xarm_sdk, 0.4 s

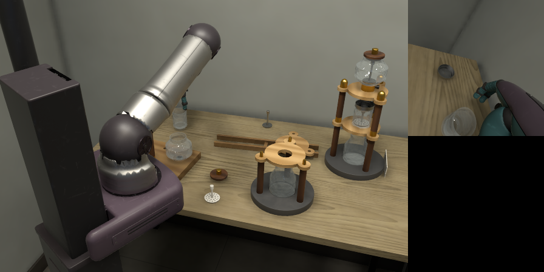R 564 453 118, 1 0 -100, 14 99 0, 78, tips 14 0 124, 24 93 125, 6 93 125, -10 41 66, -21 39 60. Base. Camera -327 -701 848, 56 64 -52, 74 -68 -3
arm.set_servo_cartesian([563.7, 453.0, 117.6, 179.9, 0.3, 172.0])
arm.set_gripper_position(689)
arm.move_thumb(14.5, 0.4, 124.3)
arm.move_index(23.9, 93.1, 125.3)
arm.move_middle(6.3, 93.3, 125.3)
arm.move_ring(-10.0, 40.6, 65.6)
arm.move_little(-21.1, 38.6, 60.0)
base.move(0.0, 0.0, 0.0)

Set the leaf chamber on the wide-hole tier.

arm.set_servo_cartesian([562.9, 451.5, 92.8, 179.9, 0.3, 172.0])
arm.set_gripper_position(687)
arm.move_thumb(14.5, 0.5, 124.3)
arm.move_index(23.8, 93.3, 125.2)
arm.move_middle(6.2, 93.5, 125.3)
arm.move_ring(-10.0, 40.8, 65.0)
arm.move_little(-20.9, 38.6, 60.1)
